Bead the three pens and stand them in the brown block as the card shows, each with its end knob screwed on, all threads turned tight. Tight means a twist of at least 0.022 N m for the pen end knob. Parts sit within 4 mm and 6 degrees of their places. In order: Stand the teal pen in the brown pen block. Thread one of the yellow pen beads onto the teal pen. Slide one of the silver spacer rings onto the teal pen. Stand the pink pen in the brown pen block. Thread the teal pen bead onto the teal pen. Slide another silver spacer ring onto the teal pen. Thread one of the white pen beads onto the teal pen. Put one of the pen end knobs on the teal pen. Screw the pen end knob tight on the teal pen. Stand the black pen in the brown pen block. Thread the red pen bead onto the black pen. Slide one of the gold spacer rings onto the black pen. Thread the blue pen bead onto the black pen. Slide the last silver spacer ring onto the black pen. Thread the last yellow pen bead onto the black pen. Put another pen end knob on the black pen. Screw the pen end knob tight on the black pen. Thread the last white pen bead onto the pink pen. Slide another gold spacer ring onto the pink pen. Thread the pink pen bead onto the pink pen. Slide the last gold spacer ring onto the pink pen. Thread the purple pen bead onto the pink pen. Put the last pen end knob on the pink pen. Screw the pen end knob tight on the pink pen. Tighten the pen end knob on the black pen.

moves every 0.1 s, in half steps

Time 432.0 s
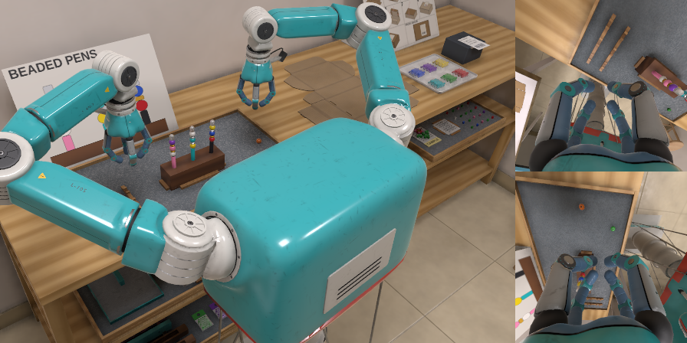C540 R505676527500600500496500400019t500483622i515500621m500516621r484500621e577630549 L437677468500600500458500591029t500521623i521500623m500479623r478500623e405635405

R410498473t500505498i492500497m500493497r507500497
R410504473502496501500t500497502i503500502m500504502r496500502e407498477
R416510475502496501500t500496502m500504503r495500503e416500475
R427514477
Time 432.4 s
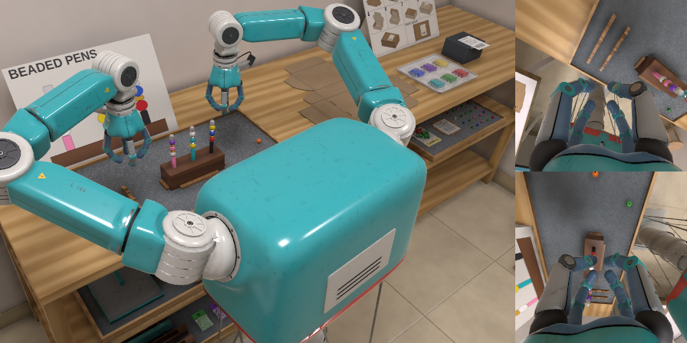C540 R486678521501600500499500400022t500482623i516500623m500517623r483500622e557630544 L437677468500600500458500591029t500521623i521500623m500479623r478500623e405635405

R449512484502498501500i504500501
R473510490m500501500
R489508494
R495506496
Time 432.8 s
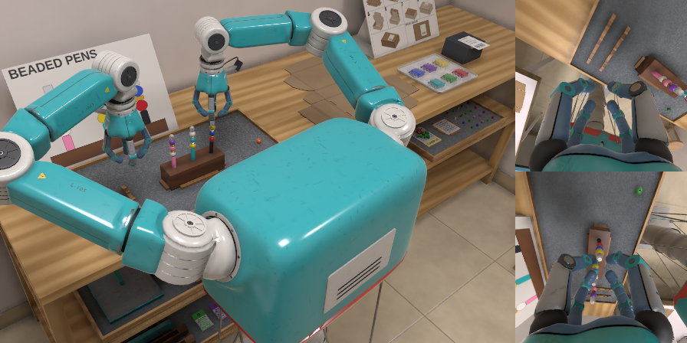C540 R480681519500600500500500400024t500481623i518500623m500518623r481500623e549632542 L437677468500600500458500591029t500521623i521500623m500479623r478500623e405635405

hold
hold
hold
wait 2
R502514501
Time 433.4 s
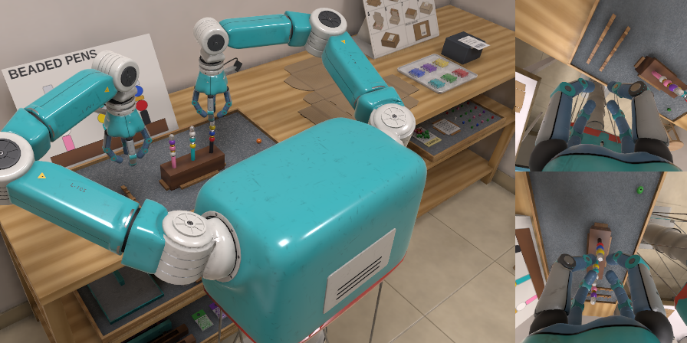C540 R480681519500600500500500400024t500481623i519500623m500518623r481500623e549632542 L437677469500600500458500591029t500521623i521500623m500479623r478500623e405635405

R503528502
R503528502
R503518500
hold
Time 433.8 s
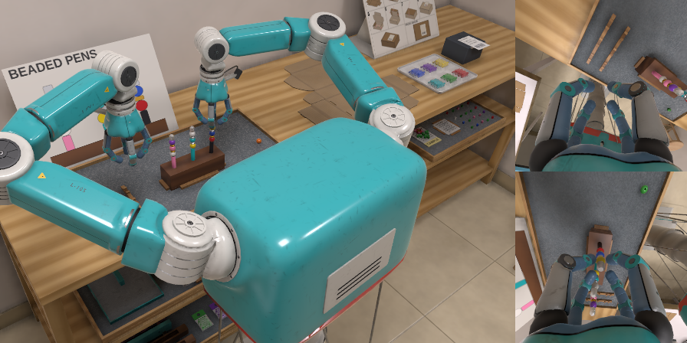C540 R480687520500600500500500400024t500481623i519500623m500519623r481500623e549635543 L437677469500600500458500591029t500521623i521500623m500479623r478500623e405635405

R501500498
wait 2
Rt500504500i496500500m500496500r504500500
Rt500505500i495500500r505500500
Rt500505500i495500500m500495500r506500500
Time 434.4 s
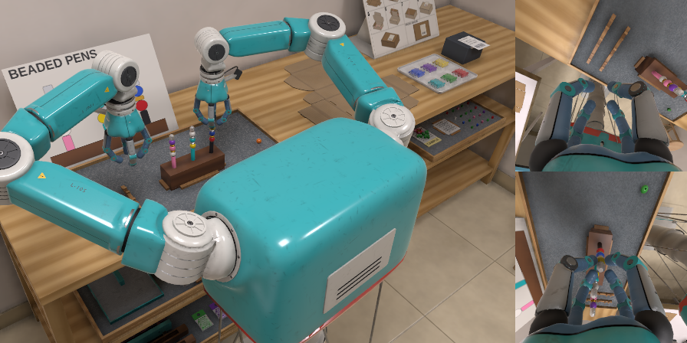C540 R480687520500600500500500400018t500485623i516500623m500516623r484500623e549636543 L437677468500600500458500591029t500521623i521500623m500479623r478500623e405635405

Rt500505500i495500500m500495500r506500500
Rt500505500i495500500m500495500r506500500
Rt500505500i495500500m500495500r506500500
Rt500505500i494500500m500495500
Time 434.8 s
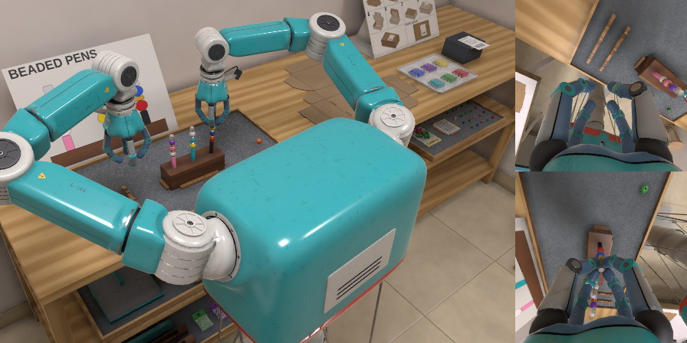C540 R480687520500600500500500400009t500489624i511500624m500512624r489500625e549636543 L437677468500600500458500591029t500521623i521500623m500479623r478500623e405635405

Rt500502499i497500499m500497499r504500498
Rt500505496i492500495m500492495r509500494
Rt500505496
Rt500504497i495500496m500495497r507500496
R500496500t500504498i495500497r506500497
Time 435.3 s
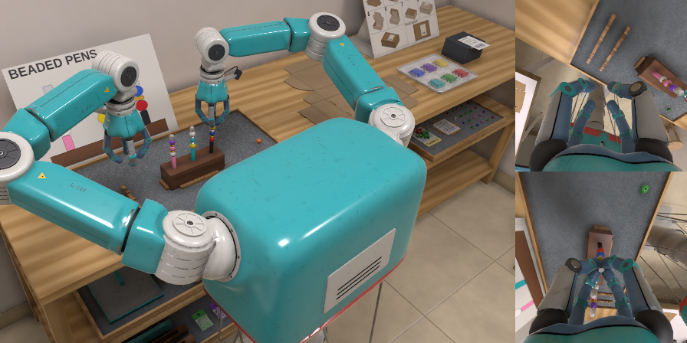C540 R480687520500600500500500400008t500490623i511500623m500511623r489500623e549636543 L437677469500600500458500591029t500521623i521500623m500479623r478500623e405635405

R497496500
R496496499
R496498499
hold
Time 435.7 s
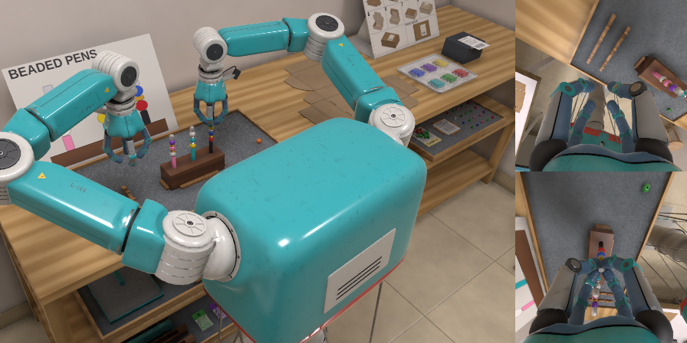C540 R479687520500600500500500400008t500489623i511500623m500511623r489500623e548636543 L437677469500600500458500591029t500521623i521500623m500479623r478500623e405635405

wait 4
Rt500502499i497500499m500498499r503500499
Rt500499500i499500500m500499500r501500500
Rt500498500i502500500m500502500r498500500
Rt500497500i503500500m500503500r497500500
Rt500496500i504500500m500504500r496500500
Rt500493500i508500500m500508500r492500500
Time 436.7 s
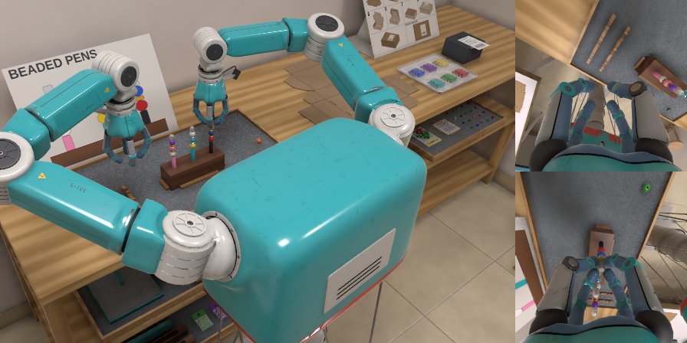C540 R479687520500600500500500400015t500486623i514500623m500514623r486500624e548636543 L437677469500600500458500591029t500521623i521500623m500479623r478500623e405635405

Rt500492500i508500500m500508500r491500500
hold
hold
hold
hold
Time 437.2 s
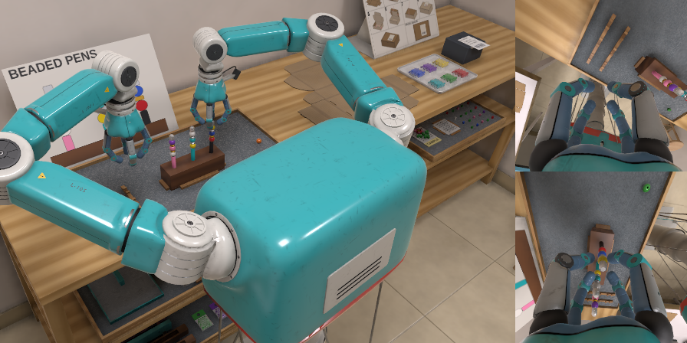C540 R479687520500600500500500400030t500478623i521500623m500521623r478500624e548636543 L437677468500600500458500591029t500521623i521500623m500479623r478500623e405635405

hold
R500496497
R500494497
R501490498
R503486500
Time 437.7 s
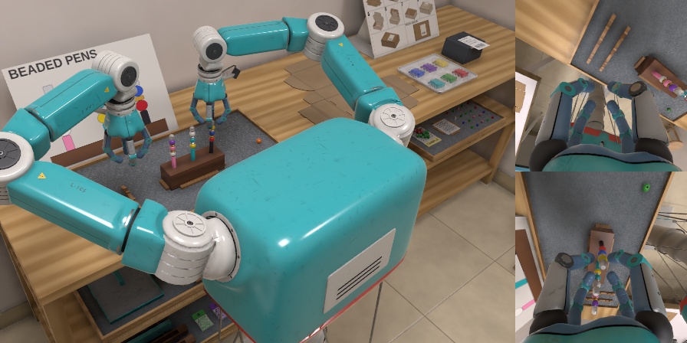C540 R479686520500600500500500400030t500478623i521500623m500521623r478500624e548636542 L437677468500600500458500591029t500521623i521500623m500479623r478500623e405635405

R509474502
R522458504
R544454508e543472510
R570462517e568476519
